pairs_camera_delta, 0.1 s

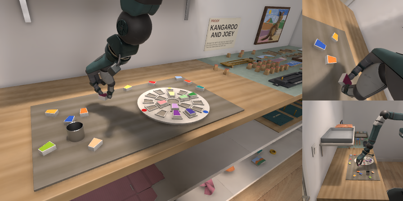R -142 -23 555, 2 76 65, -91 -26 33, 7, tips 15 31 124, 15 61 125, 7 43 67. Base. Camera 318, 4 -88 -48

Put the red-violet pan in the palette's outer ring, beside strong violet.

position x=+70 y=+8 z=-6 rotation rx=+1.3 ry=+2.1 rz=-0.6 grip=-7 thumb thumb_x=+1 thumb_y=+6 thumb_z=-1 index index_x=+1 index_y=-6 index_z=-2 middle middle_x=+0 middle_y=+0 middle_z=+0 | base forward=+0 left=+0 turn_left=+0.0
